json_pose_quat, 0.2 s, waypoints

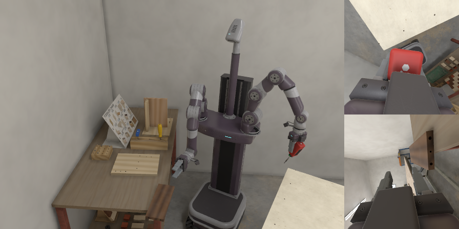R 521 -120 855, 100 0 -8, -8 -5 -100, 50. L 88 470 969, 1 1 -100, 77 -64 0, 46. Base. Camera 1652 517 1908, -77 -45 -45, -50 87 0
{"right": {"position": [0.521, -0.120, 0.855], "rotation": [0.467, -0.533, 0.508, -0.489], "gripper": 0.050}, "left": {"position": [0.088, 0.470, 0.969], "rotation": [0.003, -0.905, -0.426, -0.005], "gripper": 0.046}, "base": [0.000, 0.000, 0.000]}

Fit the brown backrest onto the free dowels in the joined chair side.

{"right": {"position": [0.518, -0.107, 0.808], "rotation": [0.500, -0.511, 0.495, -0.493]}, "left": {"position": [0.088, 0.471, 0.970], "rotation": [0.003, -0.905, -0.426, -0.004], "gripper": 0.036}}
